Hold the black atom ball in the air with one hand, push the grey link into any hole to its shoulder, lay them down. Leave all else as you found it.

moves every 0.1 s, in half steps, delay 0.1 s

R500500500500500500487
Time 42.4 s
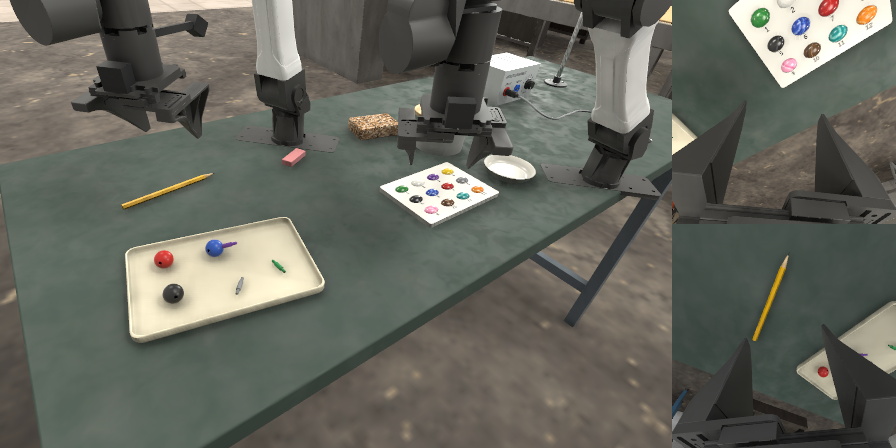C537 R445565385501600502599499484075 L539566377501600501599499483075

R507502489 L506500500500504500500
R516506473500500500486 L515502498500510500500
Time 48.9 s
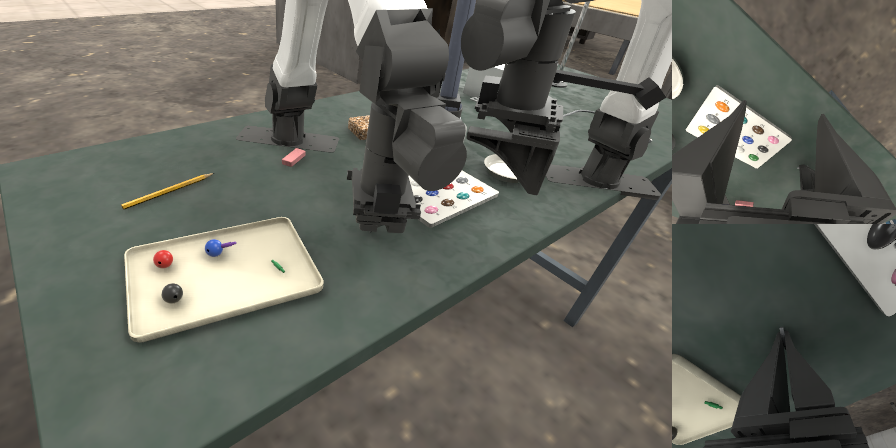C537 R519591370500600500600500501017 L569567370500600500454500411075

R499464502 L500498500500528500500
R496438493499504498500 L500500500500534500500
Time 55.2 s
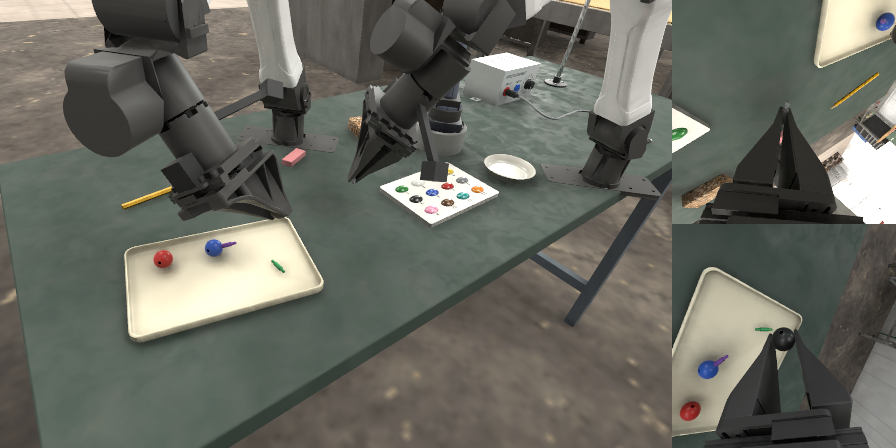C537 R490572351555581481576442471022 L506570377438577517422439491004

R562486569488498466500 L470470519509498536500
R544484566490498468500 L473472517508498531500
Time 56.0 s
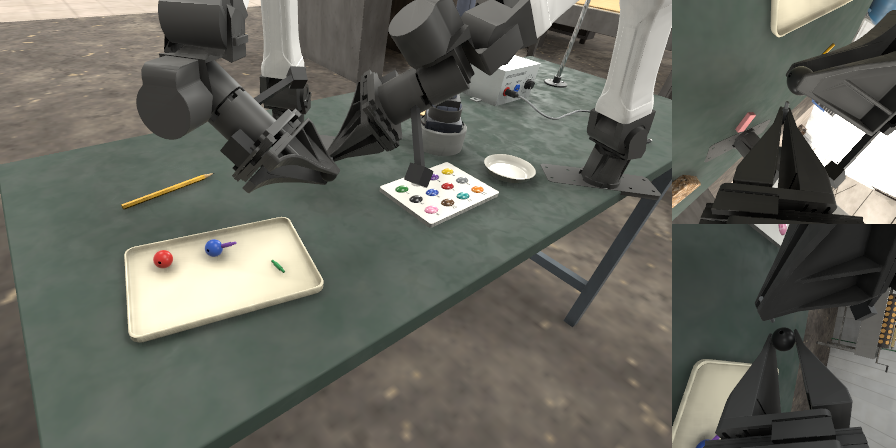C537 R503569368576561476557421479022 L499564381419555520442420484004

hold
R501498504498498499500
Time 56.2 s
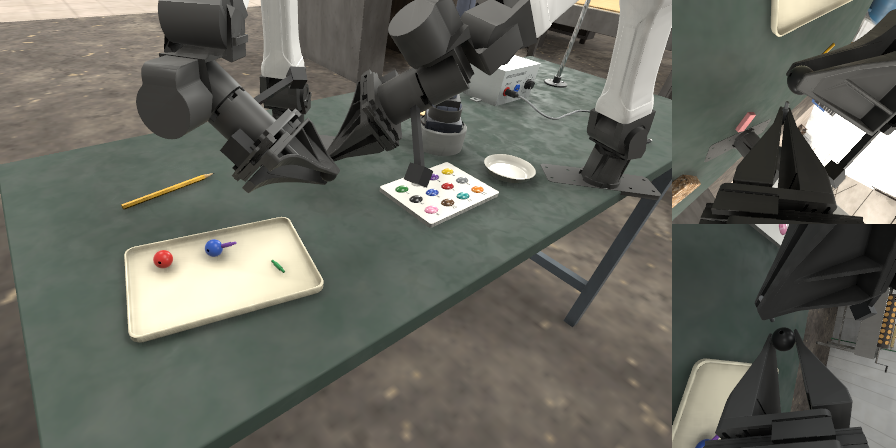C537 R503569368576561476557421479022 L499564381419555520442420484004

R502500507497496497500 L499494502501500502500
R502502509497492497500
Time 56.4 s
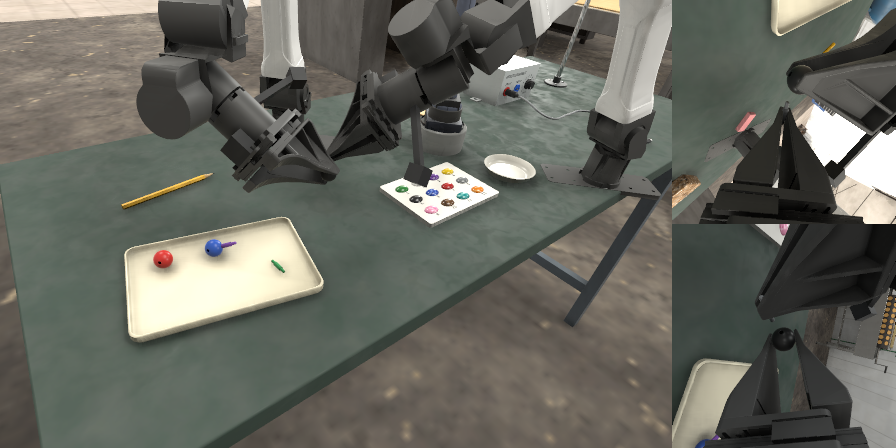C537 R503569368576560476557420480022 L499564381419555520442420483004

R505504512497490497500
R504504509497490497500
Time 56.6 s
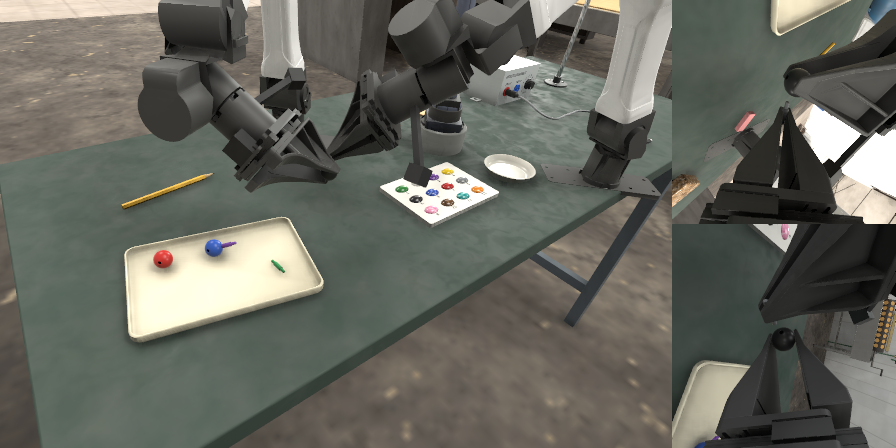C537 R504569369577560478557420484022 L499564381419555520442420483004

R502504507497492497500
R503502505
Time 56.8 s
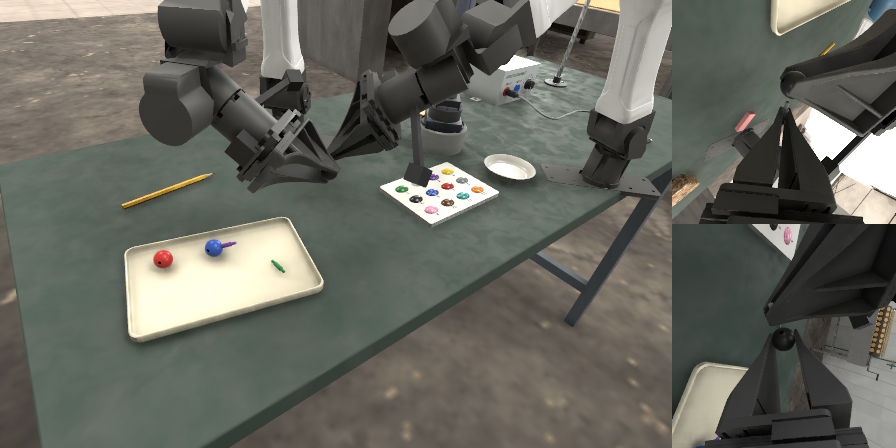C537 R504570370578559480557419486022 L499564381419555520442420483004

hold
hold
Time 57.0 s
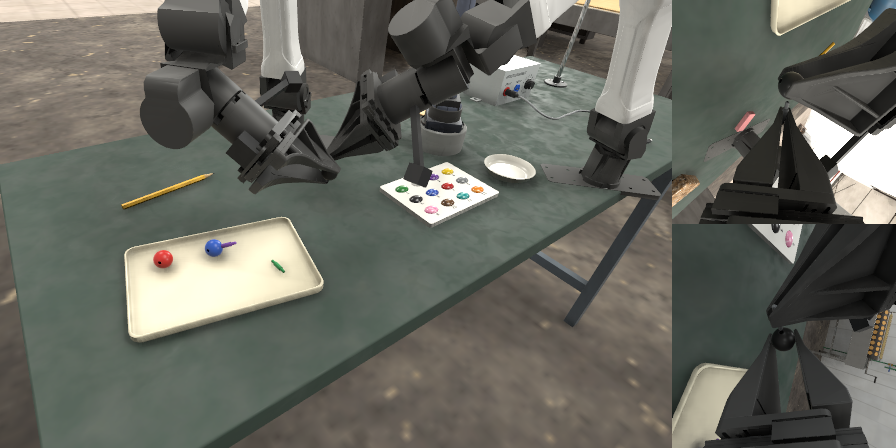C537 R504570370578559480557419487022 L499564381419555520442420483004

R500498508
R498496516500502500500
R501496521502500499500 L503498495498498501500
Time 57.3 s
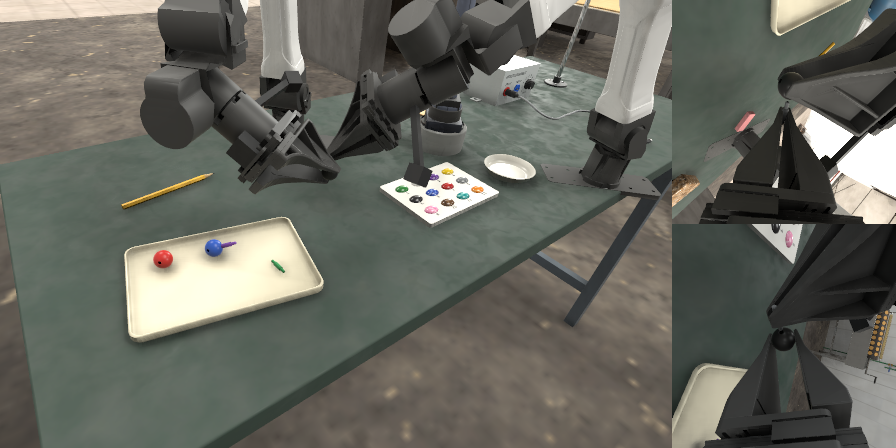C537 R504570371578559480557419486022 L499564381419555520442420483004

R504496518507500498500 L506500485496494499500
R504496516
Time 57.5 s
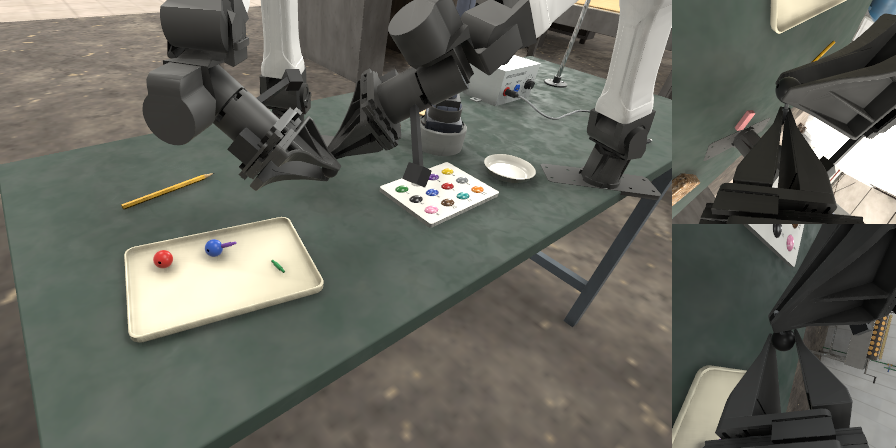C537 R503569372578559479557419487022 L499564381418554520443420484004

L506502487
hold
hold
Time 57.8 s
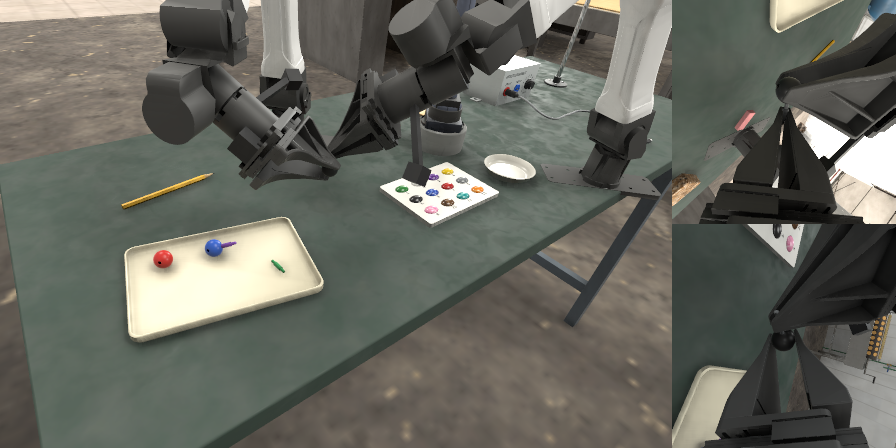C537 R504569372578559480557419487022 L499564381418554520443420484004

R503496511 L507508489499494498500
R504494509505500497500 L510514492500494494500
L513514489500494494500
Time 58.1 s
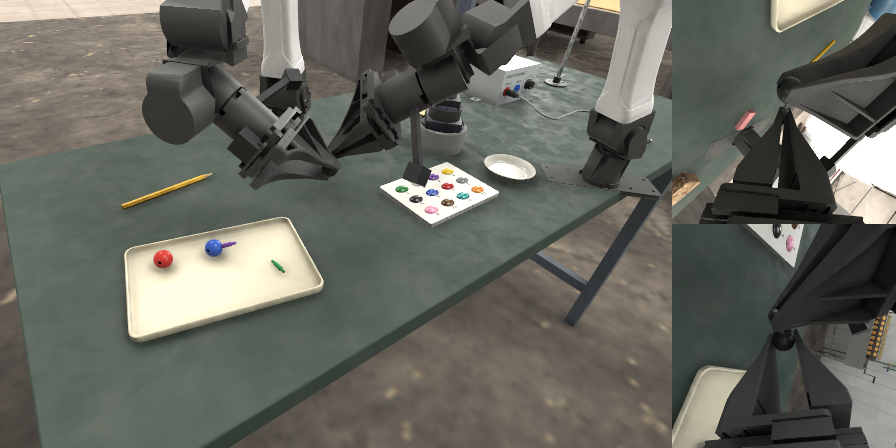C537 R504569372578559480557419487022 L499564381418554520443420483004

R503494511 L516516488
R505494514507500498500 L510512484497494495500
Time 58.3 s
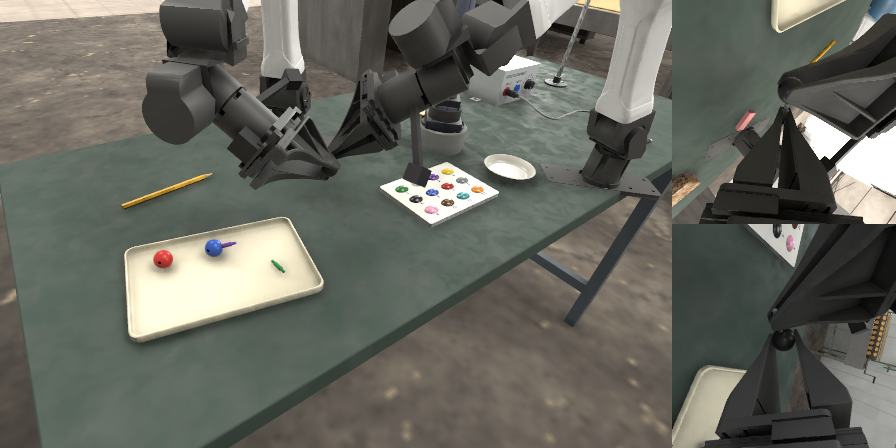C537 R504569372578559480557419487022 L499564381418554520443420483004

R504496516509500498500 L508506477497492497500
R502498515 L508504477497492497500
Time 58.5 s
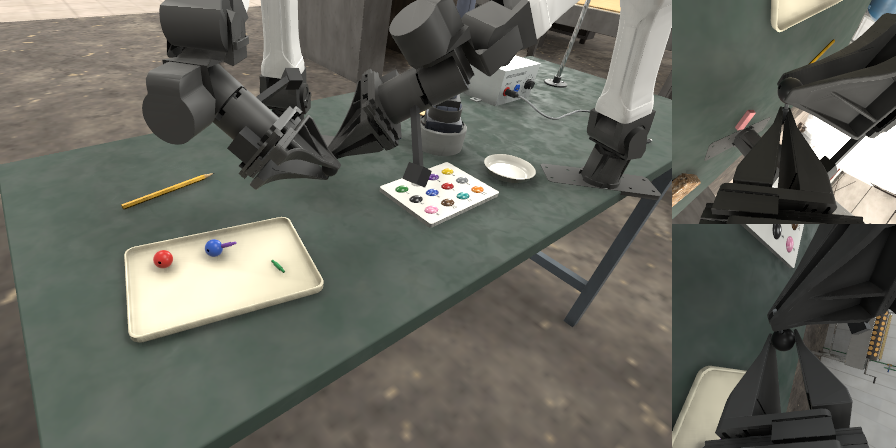C537 R504569372578559480557419486022 L499564381418554520443420484004

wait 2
R505494526516500496500 L511506459493484496500
R508492539522500494500 L517508436489476495500
R514490556531500492500 L526510412484468491500
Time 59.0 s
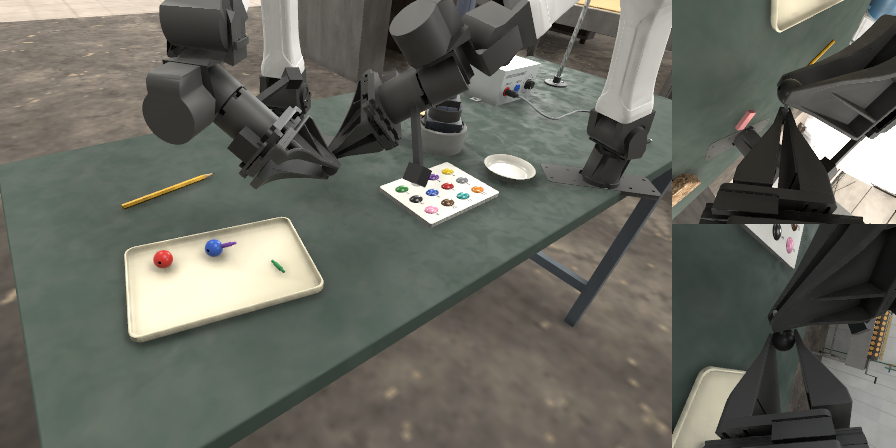C537 R503569373579559480557419485022 L499564380418554519443420483004

R520486572540500490500 L537512384480458490500
R521482584549500488500 L549514358475448487500
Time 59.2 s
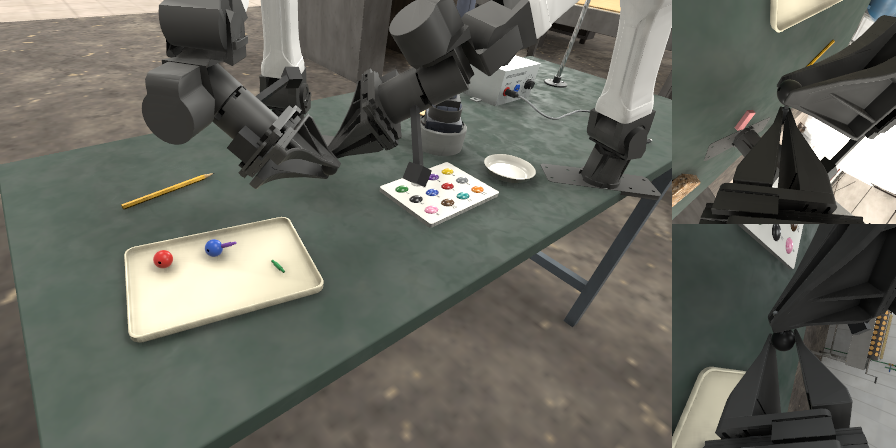C537 R504569373579558481557419485022 L499564380418555519443420484004

R525478598558498485500 L559518336471440486500
R527474607564498484500 L565518319467434483500
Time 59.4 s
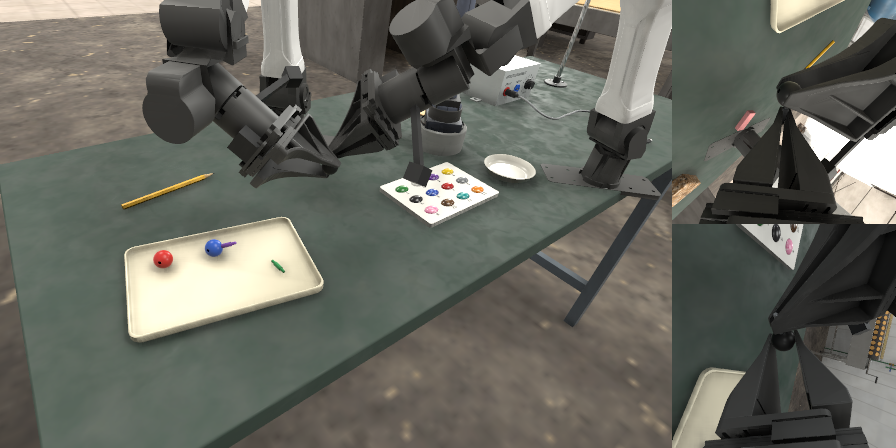C537 R504569374579558482556419484022 L500565379418555517442420483004

R530470612567500483500 L570516310467430483500
L570516308
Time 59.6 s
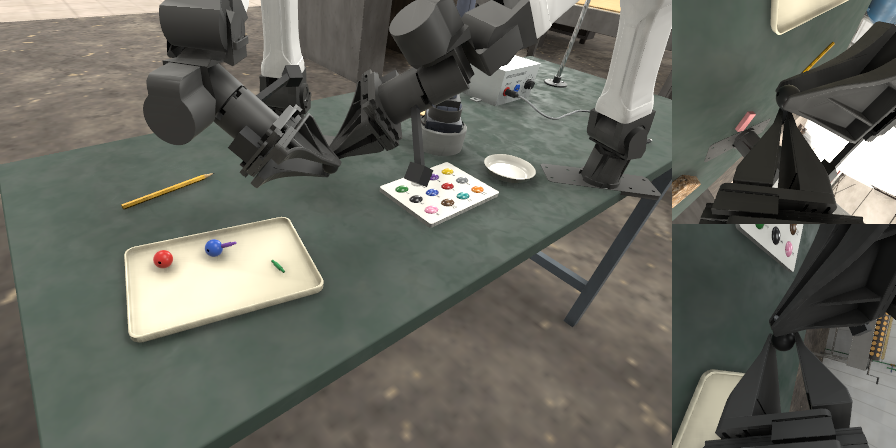C537 R504569374579558482556419484022 L500565379419556517442420483004

R530470612567498483500 L570516308465430484500
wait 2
R526476596556498486500 L555516335470440488500
R520482580546498490500 L541516362476450489500
R515488560533498492500 L527510393481464493500
R509492538520500495500 L513504429488476497500
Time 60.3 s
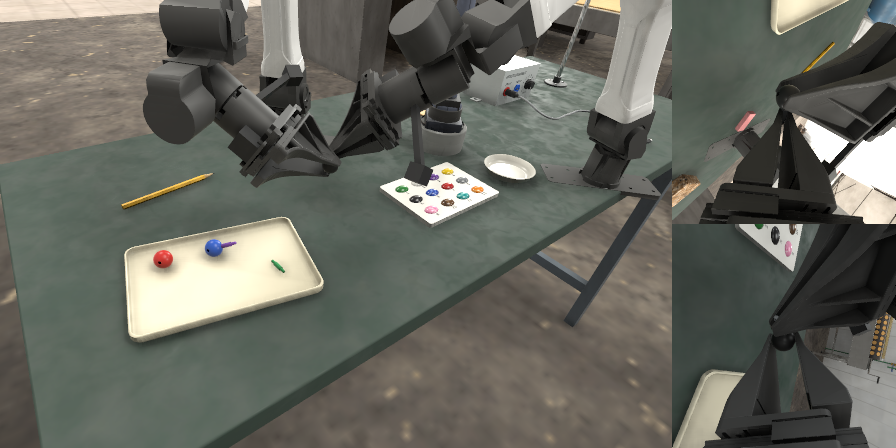C537 R504569374579558481556419484022 L500564379419555518442420483004

R500498515509500498500 L503500466494490498500
R495502497498500501500 L496498499499500502500
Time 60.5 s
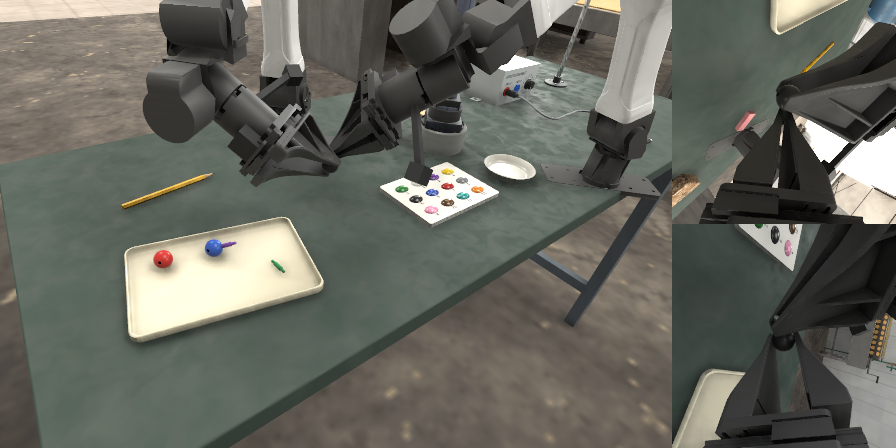C537 R504569373579558480556419484022 L499564380419555519442420484004

R492504485491500504500 L492494521503508503500
R489504478486500507500 L491492533505512503500
R490504477486500507500 L491492533505514503500
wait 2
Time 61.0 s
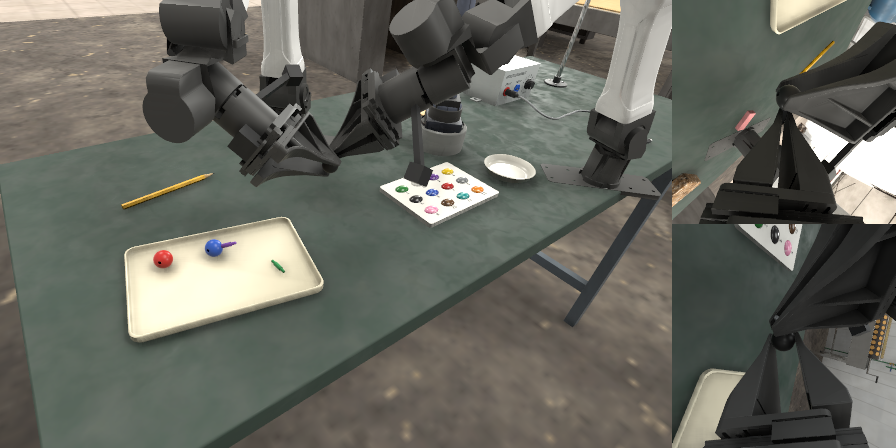C537 R503569373579558480556419485022 L499564381419554521443420484004

R493502488491500504500 L497494512503504503500
R497500497498500501500 L499498496500498500517
R498500499 L500498494
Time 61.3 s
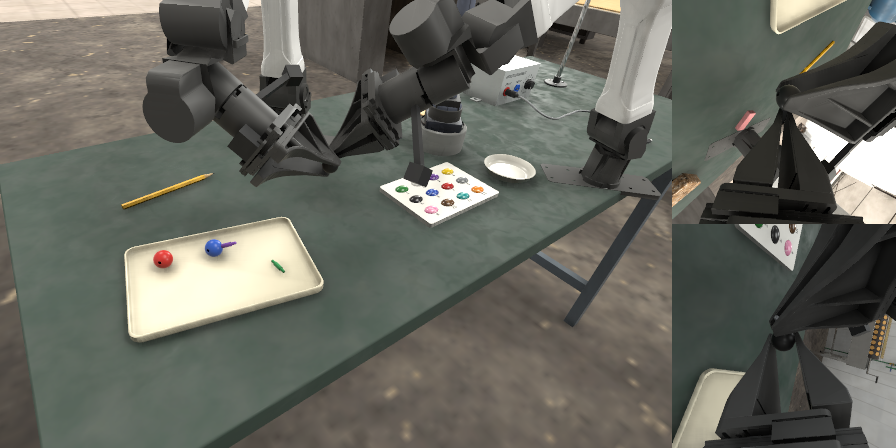C537 R504569373579558480556419485022 L499564381418554520443420484004

hold
L498498501
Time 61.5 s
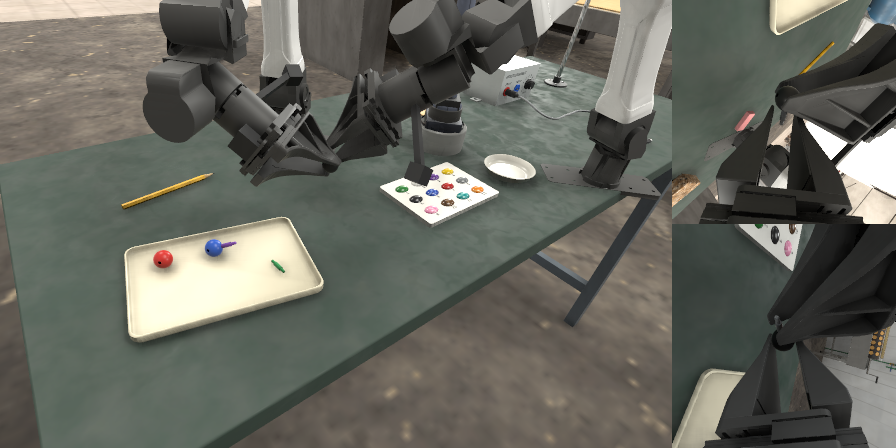C537 R504569373579558480556419485022 L499563380418554520443420484021

L499498502
L512490503
R497502497 L528480505500500500505
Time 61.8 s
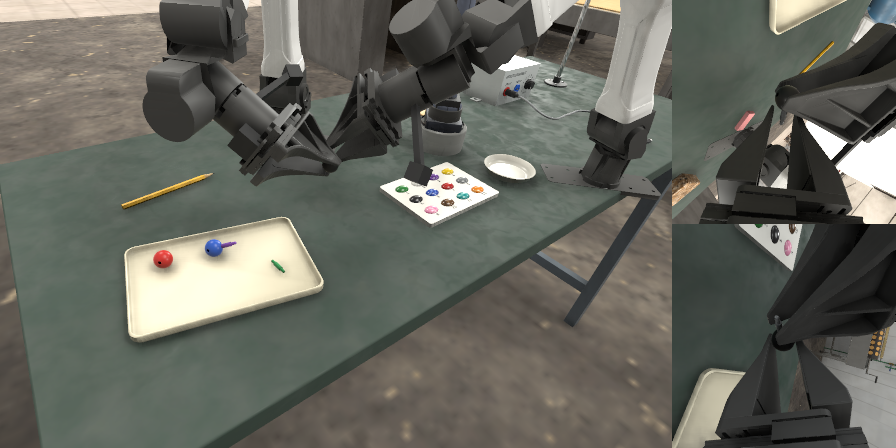C537 R504569373579558480556419485022 L499563381418554520443420484021

R497508481499500504500 L546464512
R494512461498500506500 L560452514499500502512
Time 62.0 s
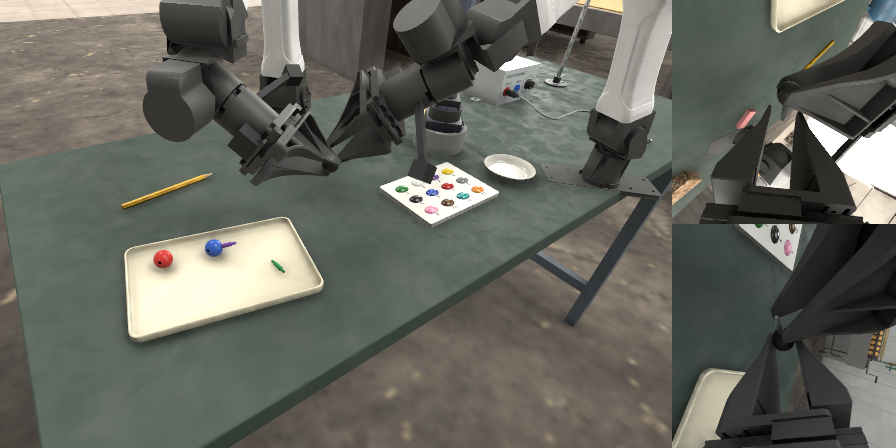C537 R503569373579558480556419485022 L501562381418554520442420484026

R481514449494498515500 L568444510
R470514450489496526500 L568448508500500500512
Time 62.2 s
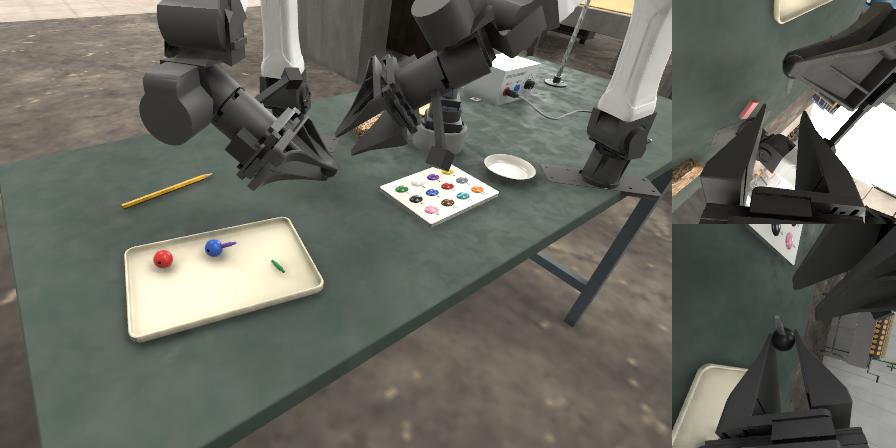C537 R503570368577560479559420486022 L508556382418554519443419484038

R460516450486496536500 L556458507
R452520446488496538500 L540470507
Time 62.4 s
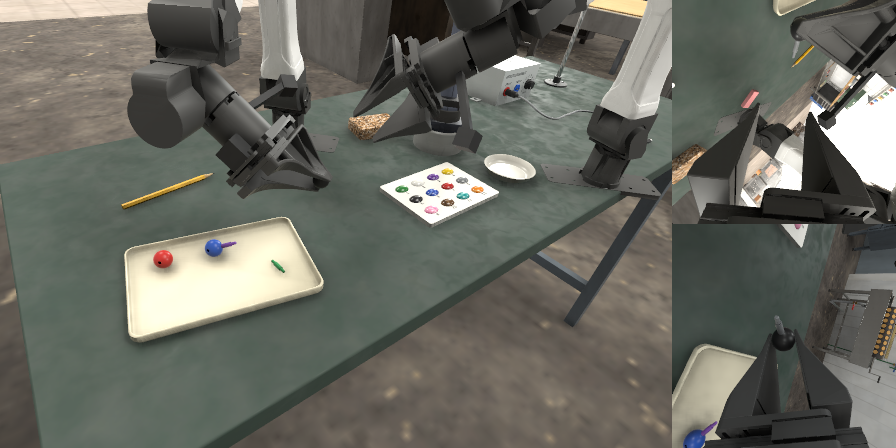C537 R500571365573565478564424489022 L513551383418553519444419484050

R447520444487496540500 L522484504
R445518444487496540500
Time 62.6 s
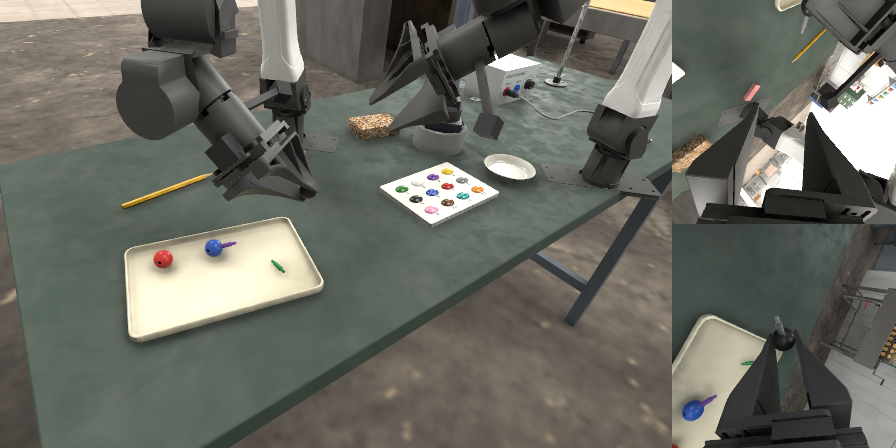C537 R494573358562575476576435494022 L517548383418554519443419484050

R444516446487496540500
R445516444487494540500 L504498501
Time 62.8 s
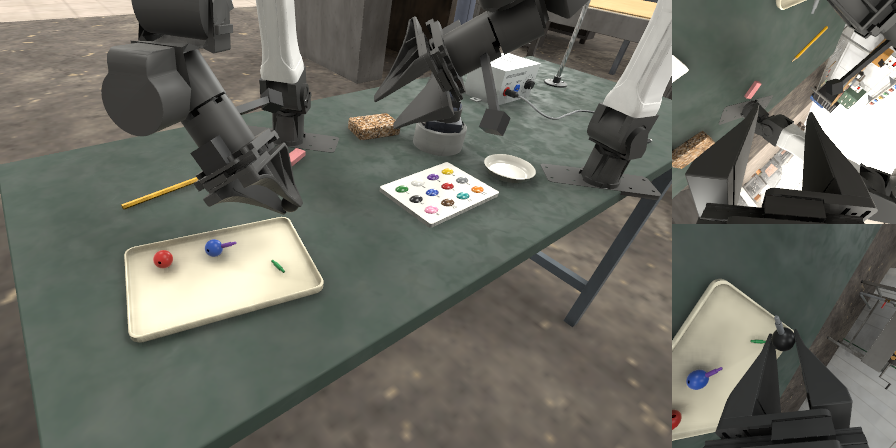C537 R490575355554580474582444496022 L518548383418554519443420484050

R445518444487494540500
R445518442485494540500
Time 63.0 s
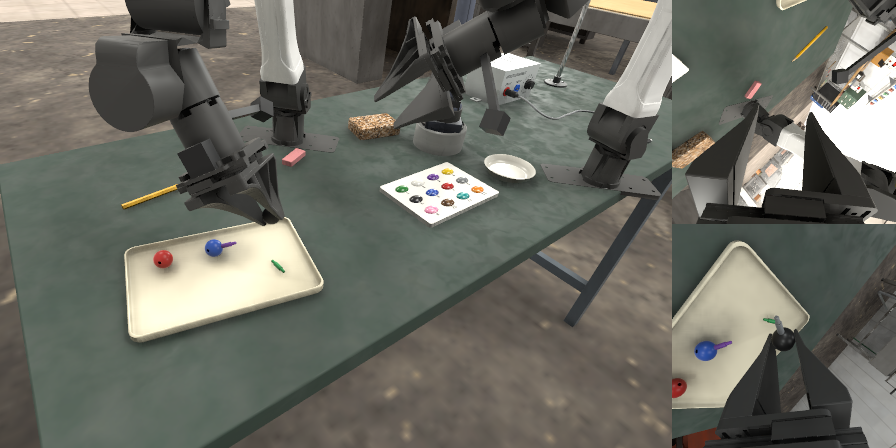C537 R483577348540587471591458501022 L518547383418554519443419484050

R445516444485496540500
R447514444485496540500
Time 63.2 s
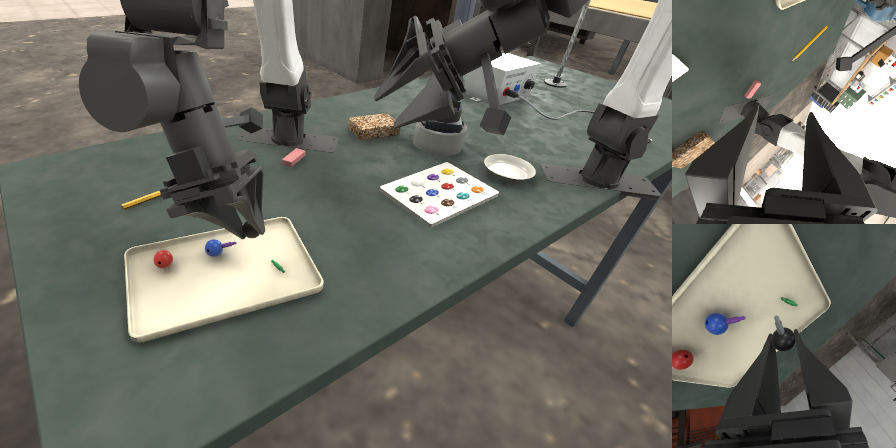C537 R477578343528590467596471504022 L518547383418554519443419484050

R446516446487496540500
R448520447488496538500
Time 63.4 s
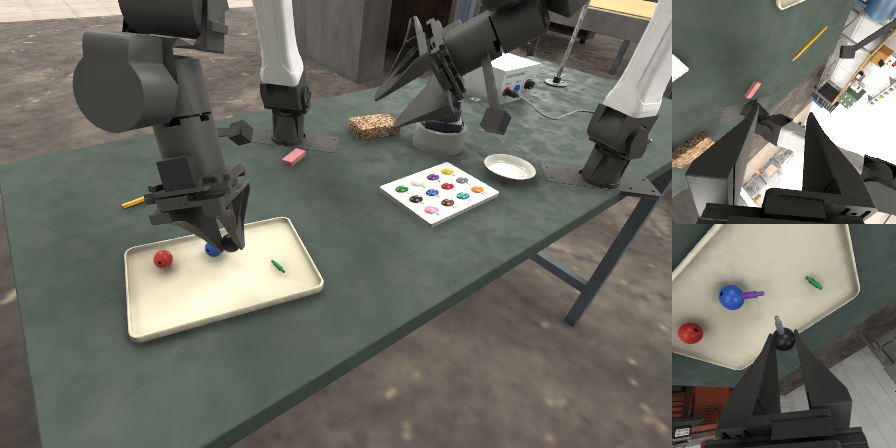C537 R473579339519591464598481505022 L518547383418554519443419484050

R455534453491496527500
R467544462494498513500
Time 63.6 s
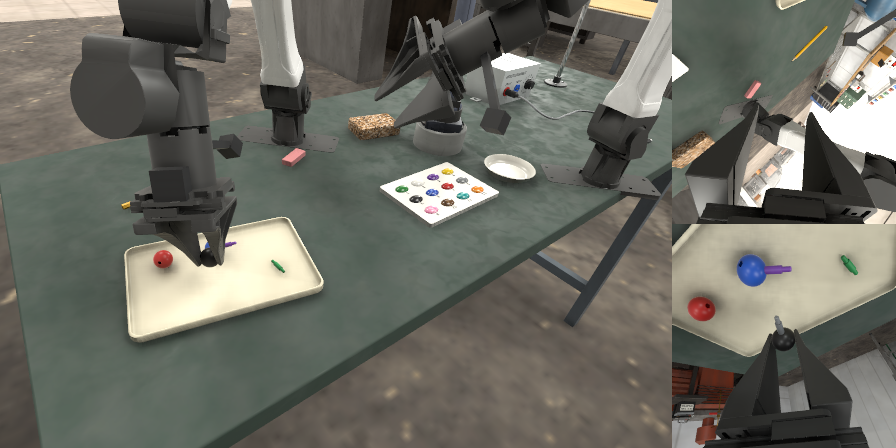C537 R466582333505592460600497507022 L518547383418554519443419484050

R485542477
R494530490499498502500
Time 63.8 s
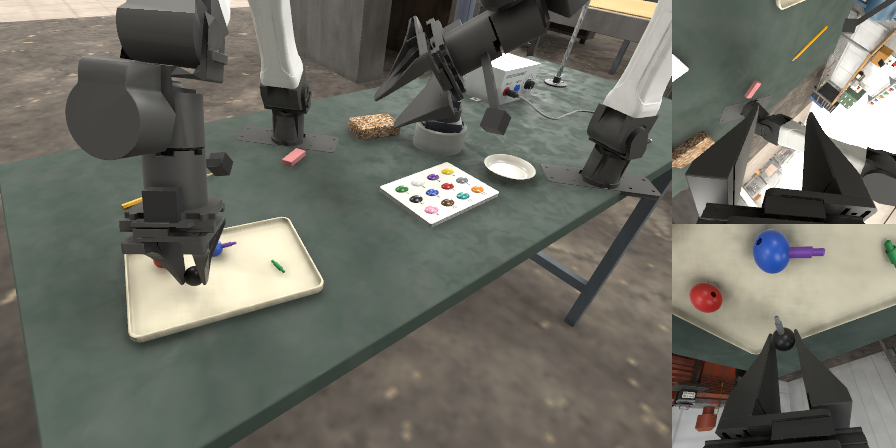C537 R464587330503591459600501508022 L518547383418554519443419484050

R497518497
R496514499
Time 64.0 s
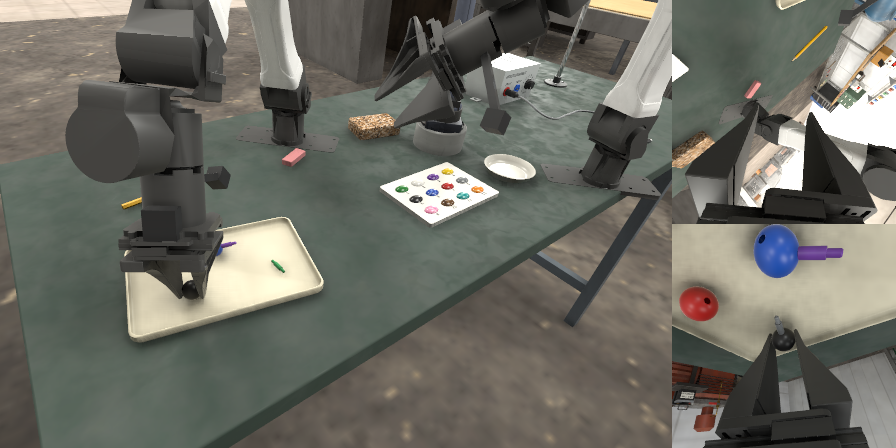C537 R464588329503591459600501508022 L518547383418554519443419484050

hold
R499510504
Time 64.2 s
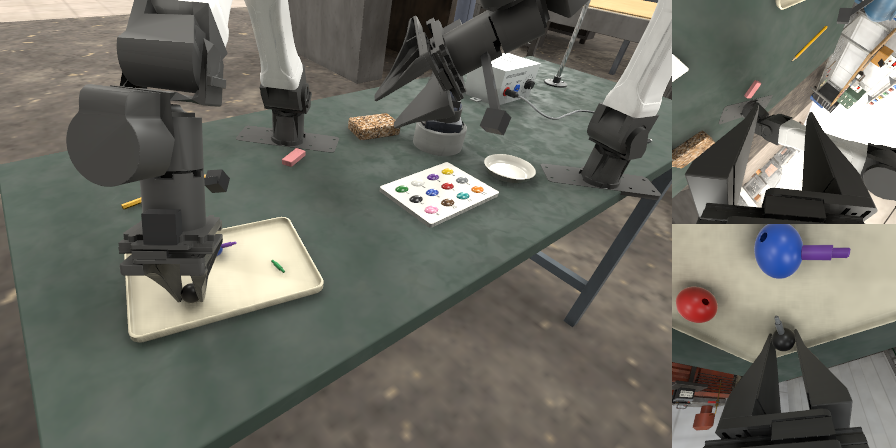C537 R464589329502591458600501509022 L518547383418554519443419484050

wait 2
R497508503
R499504504502500501514
hold
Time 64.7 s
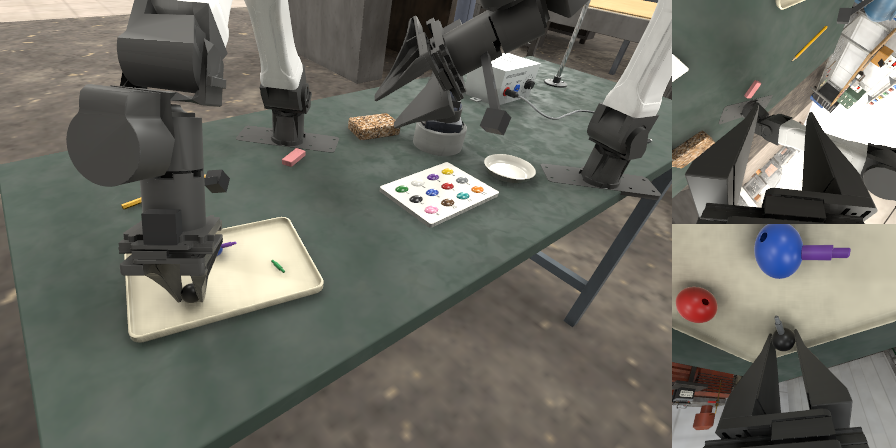C537 R464589329503591458600501509024 L518547383418554519443419484050

R497504505
hold
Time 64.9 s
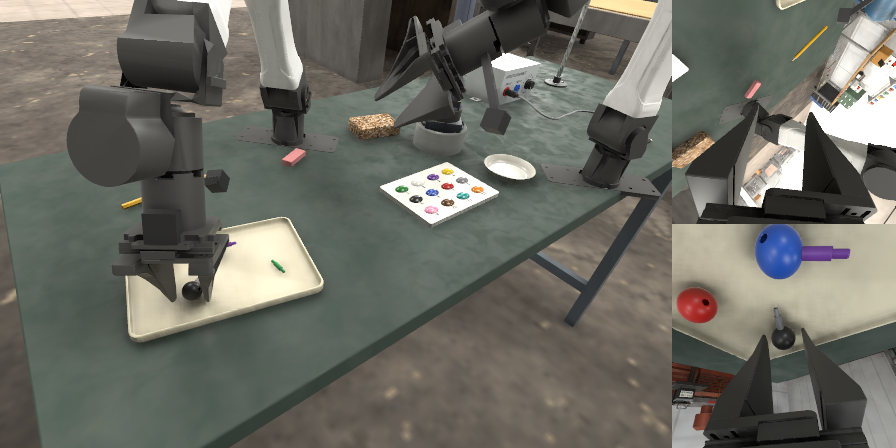C537 R464589329502591458600501509036 L518547383418554519443419484050

R499502504
R498490506
R499474510
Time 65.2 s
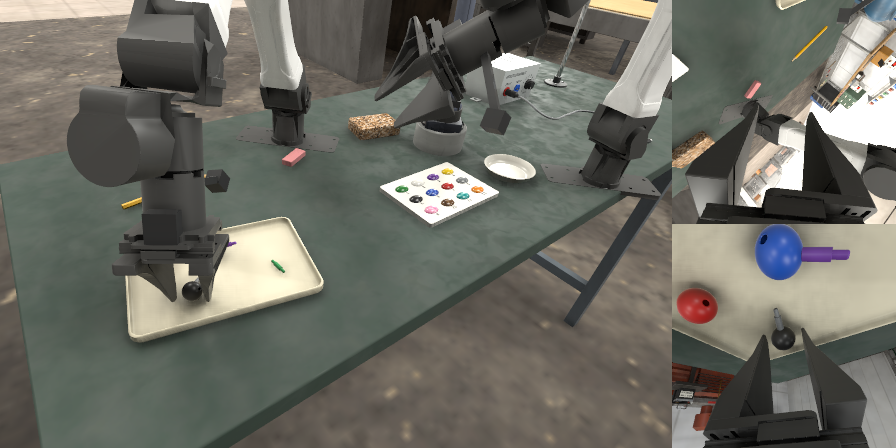C537 R463589329502591459600501509036 L518547383418554519443419484050

R498450514500500500503
R496430514498500501508
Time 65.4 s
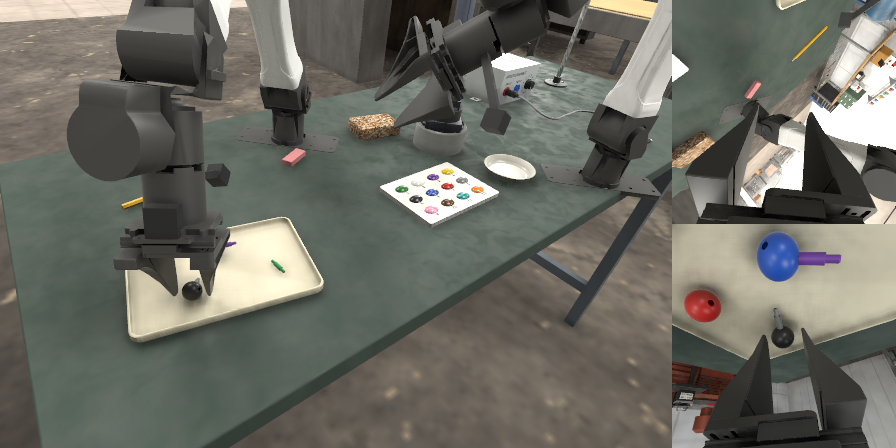C537 R464585331503592460600501509039 L518547383418554519443419484050

R496420514
R496422514498500499506
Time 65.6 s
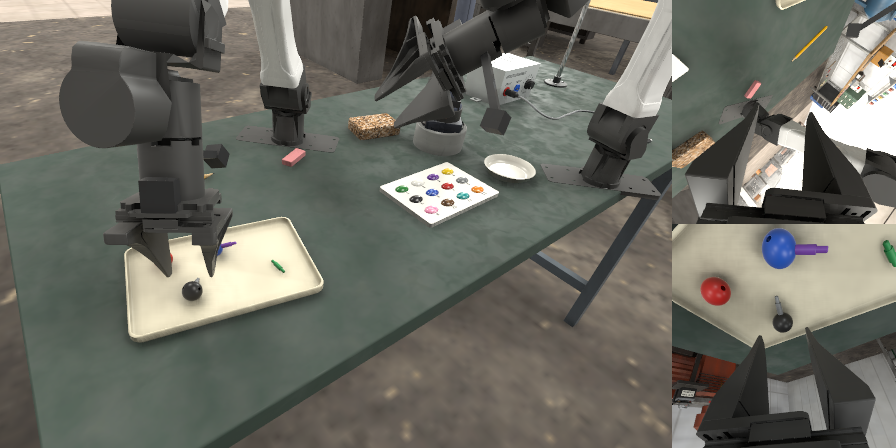C537 R463578332502591459600501509044 L518547383418554519443419484050

R497436512
R498454508
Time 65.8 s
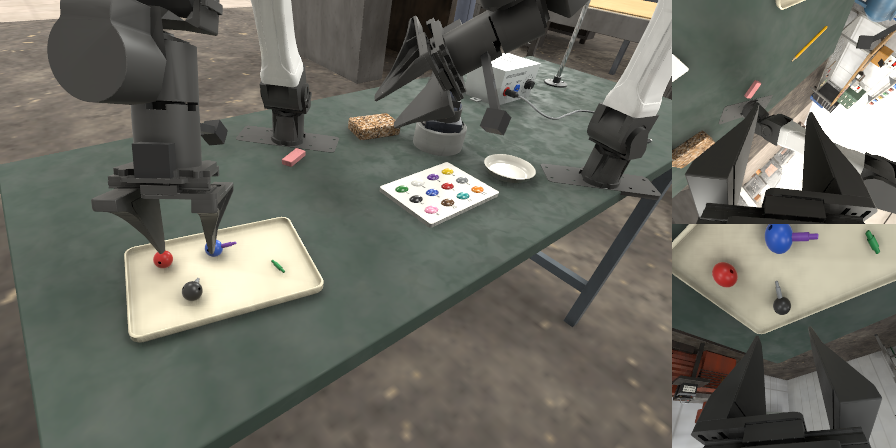C537 R463571334503591459600501508050 L518547383418554519443419484050

R498474506
hold
